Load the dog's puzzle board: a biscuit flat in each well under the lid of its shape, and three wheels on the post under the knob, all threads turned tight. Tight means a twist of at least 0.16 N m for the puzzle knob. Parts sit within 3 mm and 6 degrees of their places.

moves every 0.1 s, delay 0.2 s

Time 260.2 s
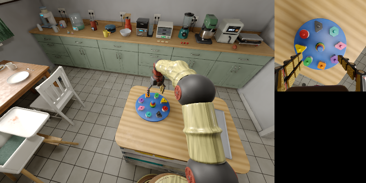C549 R537678400500600501405500468107e543564303

R501486498
hold
hold
hold
hold
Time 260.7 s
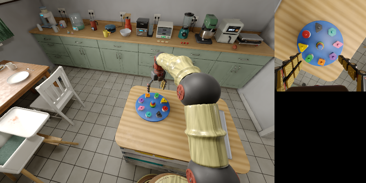C549 R537666400500600500405500468110e543561300

hold
hold
hold
hold
hold
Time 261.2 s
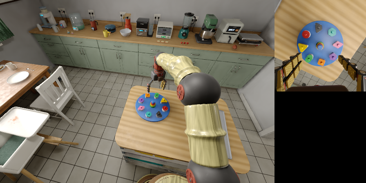C549 R537666400500600500405500468110e543561300

hold
hold
hold
hold
hold
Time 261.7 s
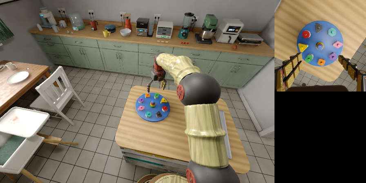C549 R537666400500600500405500468110e543561300

done
